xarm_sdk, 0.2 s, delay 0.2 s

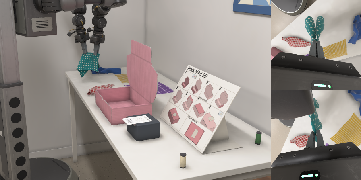R 480 -39 997, -2 18 -98, 92 40 5, 8. L 446 38 996, 12 -14 -98, 92 40 5, 2. Base. Camera -785 -1880 1412, 63 72 -29, 75 -66 1
right.set_servo_cartesian([479.6, -39.4, 996.6, 177.0, -10.2, 113.9])
right.set_gripper_position(64)
left.set_servo_cartesian([446.3, 37.8, 996.5, 177.0, 10.1, 112.9])
left.set_gripper_position(14)
base.move(0.0, 0.0, 0.0)

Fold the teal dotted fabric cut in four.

right.set_servo_cartesian([446.8, -53.4, 979.6, 176.7, -9.8, 116.6])
right.set_gripper_position(51)
left.set_servo_cartesian([409.7, 22.2, 979.5, 176.6, 10.1, 115.6])
left.set_gripper_position(22)
base.move(-0.1, 0.0, 0.0)
